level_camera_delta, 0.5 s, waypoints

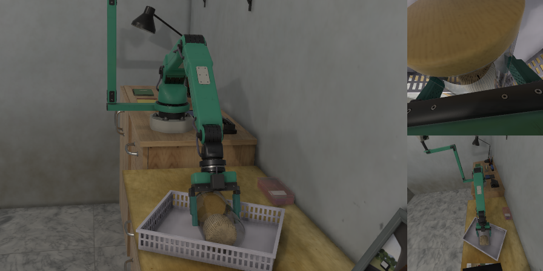R 62 522 1012, 11 89 -44, 97 0 24, 99. Camera 1314, 2 28 96, 100 -6 0

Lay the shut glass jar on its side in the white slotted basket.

R500498500500500500511
